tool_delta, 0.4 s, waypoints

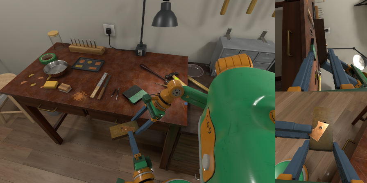R -17 560 335, -63 76 -19, -30 0 96, 52. L -39 571 290, -30 2 95, 1 -100 2, 32. Camera 644, -2 73 69, 100 2 0

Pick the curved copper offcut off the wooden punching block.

R499500500500499500490 L500503494499499499500
